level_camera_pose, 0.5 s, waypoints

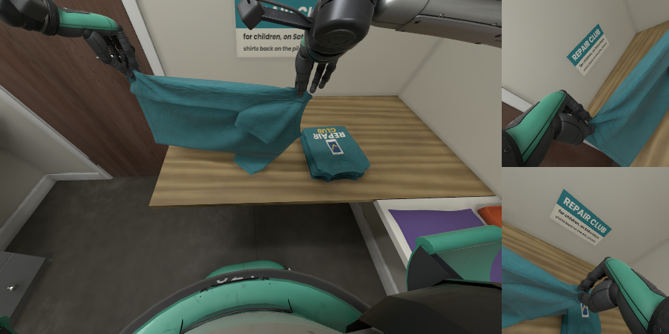R 115 197 367, 6 97 22, 25 -23 94, 0, tips 12 35 125, 22 48 125, 7 52 127, -12 47 122, -28 49 110. L -292 197 439, 11 97 20, -49 23 -84, 0, tips 17 -35 125, 22 -51 126, 4 -50 126, -13 -47 121, -27 -49 110. Base. Head -9 49. Camera 531, 1 81 59, 100 -1 0
R529549342506597522525477594000t500500500i500500500m500500500r500500500l500500500 L427549360511597520451523416000t500500500i500500500m500500500r500500500l500500500 B500500500 E500500

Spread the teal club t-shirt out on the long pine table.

R531557354507597525525474593000t506533485i497483492m498488494 L429557372513597522451526417000t502468486i498520490m501508495
